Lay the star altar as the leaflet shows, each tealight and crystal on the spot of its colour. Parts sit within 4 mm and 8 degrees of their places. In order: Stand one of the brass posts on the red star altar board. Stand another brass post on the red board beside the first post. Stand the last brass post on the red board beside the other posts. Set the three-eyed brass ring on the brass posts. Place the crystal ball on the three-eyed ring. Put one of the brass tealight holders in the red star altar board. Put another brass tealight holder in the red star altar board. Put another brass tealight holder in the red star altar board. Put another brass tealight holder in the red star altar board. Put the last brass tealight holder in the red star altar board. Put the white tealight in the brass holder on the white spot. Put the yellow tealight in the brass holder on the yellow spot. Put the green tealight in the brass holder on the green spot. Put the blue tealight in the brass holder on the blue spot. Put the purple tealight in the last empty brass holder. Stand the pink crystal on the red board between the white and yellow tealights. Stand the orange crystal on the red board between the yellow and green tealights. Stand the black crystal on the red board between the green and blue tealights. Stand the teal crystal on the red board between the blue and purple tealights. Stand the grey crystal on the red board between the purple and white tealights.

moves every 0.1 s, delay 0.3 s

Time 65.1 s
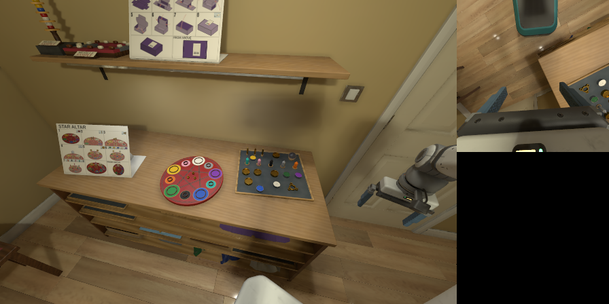C540 R627623317500600499417500555110e572518258

hold
B500500503
B500500510
B500500522
R499500500 B499500536
B499500550
R499500501 B499501563
B499501576
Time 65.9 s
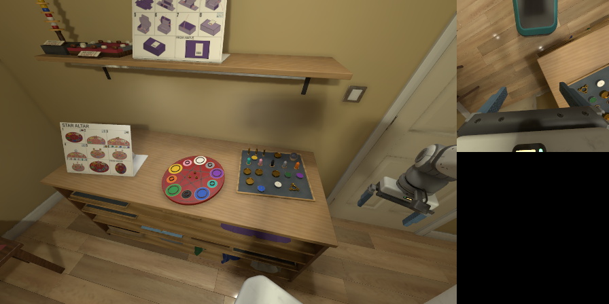C540 R627623317500600499417500555110e572519258

R499500501 B499502587
B499502598
B500504606
B499503612
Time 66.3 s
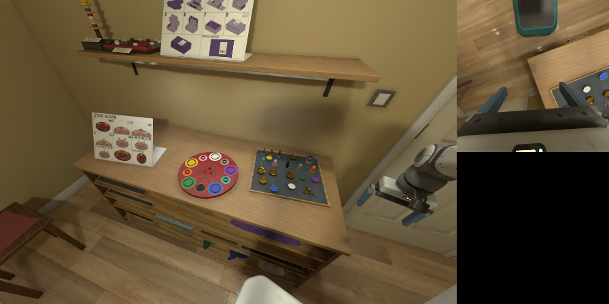C540 R627623317500600499417500555110e572519258

R500499499500499500500 B499505618
B499507618
B498506620
B497508619
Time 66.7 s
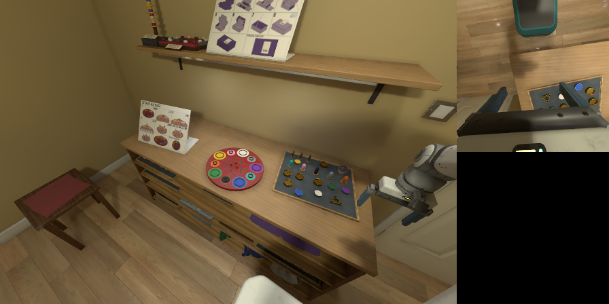C540 R626623318500600499417500555110e572519258

B498512611
B497511607
B497512604
B500516592
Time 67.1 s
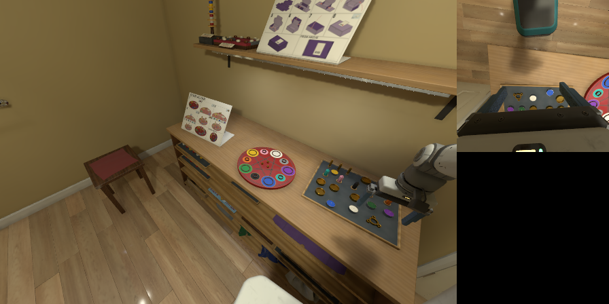C540 R626623318500600499416500554110e572519258

B500516581
B500515572
B502517559
R499501503 B503518547
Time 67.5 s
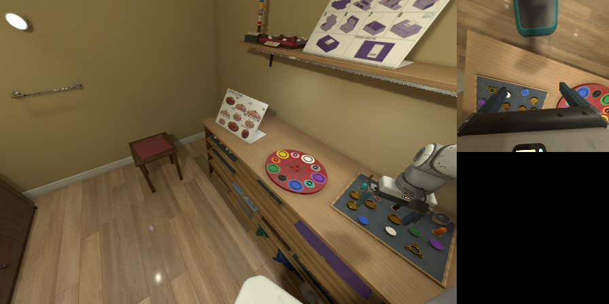C541 R627623317500600499416501554110e573518256

R501501500500501500500 B502517533
B504518520
B511519512
R500500500 B524519509
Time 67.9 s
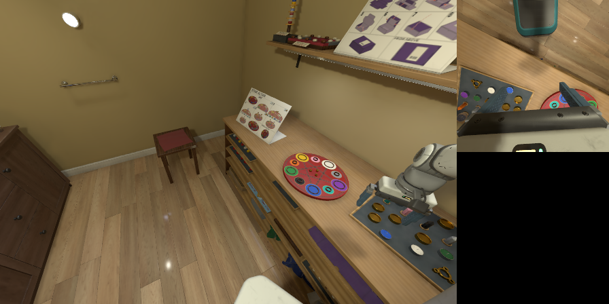C540 R626623318500600499416500554110e572519258

B535518501
B540516493
R502501500 B538515491
B530515490
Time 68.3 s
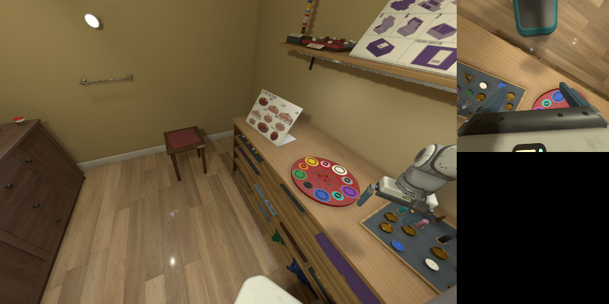C540 R627623318500600499417500555110e571518257

B517515487
B509516479
R498498497 B507515469
B510515457
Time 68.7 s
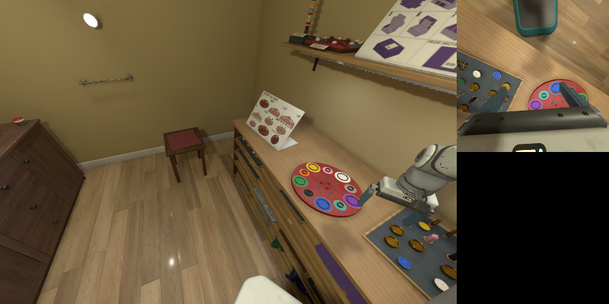C540 R627624317499600499417500555110e571519257

B513514439
R501500499 B516514420
B519512400
B521511384
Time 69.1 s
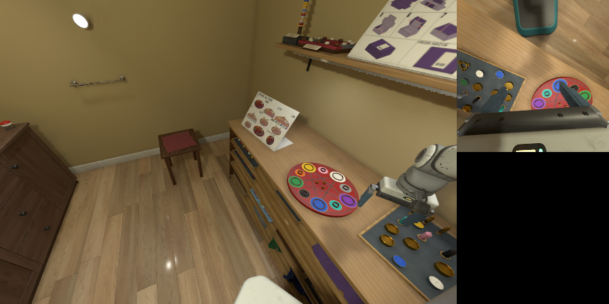C540 R627623317500600499417500555110e571519258

R501500500500501500500 B522510372
B523508365
R501500499 B523506363
B523505365
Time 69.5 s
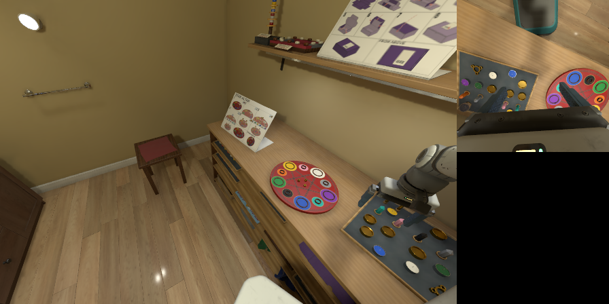C540 R627623317500600499417500555110e570519258

B522503371
B522500386
B518500401
B512500419
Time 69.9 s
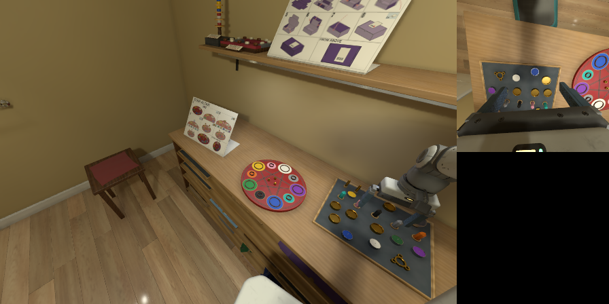C540 R628623317500600499417500556110e571518258

R498499500 B509497445
R500500501
R498499501500499500500
hold
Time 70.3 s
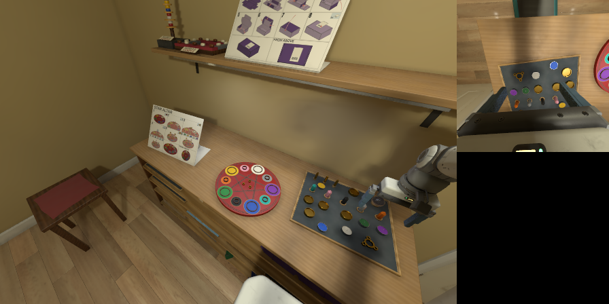C540 R628623317500600499417500556110e571518258

hold
R500501501
hold
hold
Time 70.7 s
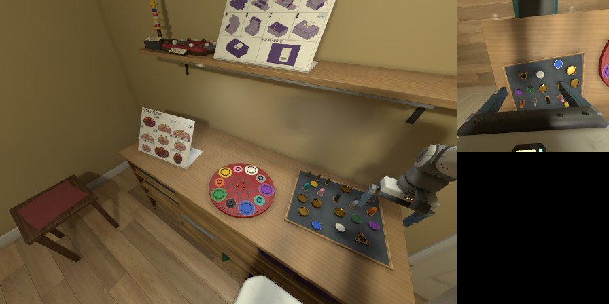C540 R627623317500600499417500555110e571518258

hold
R497502502500500500460 B500500500
R493503505500500500460
R488507510500500500460
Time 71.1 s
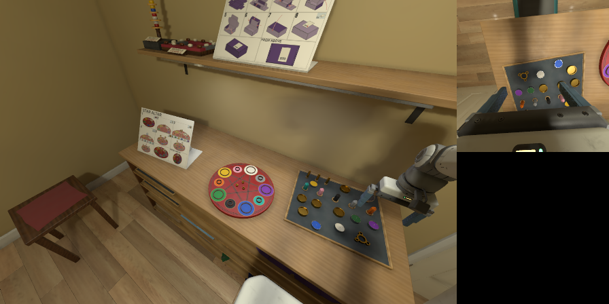C540 R627623317500600499417500555110e572519258

R482510516
R474514522500500500460
R468516527500500500460
R464517533501500500460
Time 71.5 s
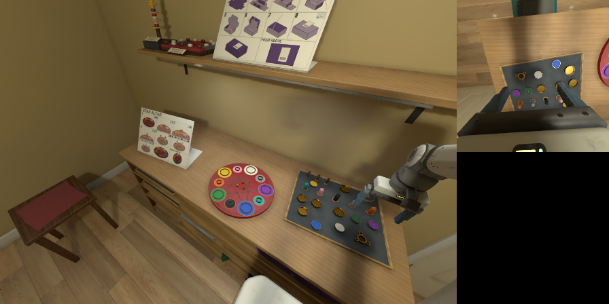C540 R624625320500600499417500555096e571519259

R462518537501500500460
R463518541501500501465
R465517543500500501500
R471516547
